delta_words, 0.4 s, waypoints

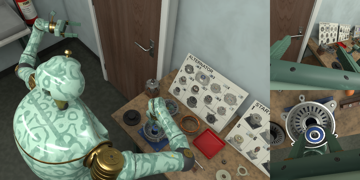R 81 1149 617, 1 100 0, 65 -1 -76, 46. L -366 876 1119, 99 15 1, 3 -12 -99, 110. Base. Camera 1283, -2 80 60, 100 3 0

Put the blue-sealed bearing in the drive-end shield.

R left 7 down 37 away 10 tipaway 0 close 10 L near 1 tipaway 0
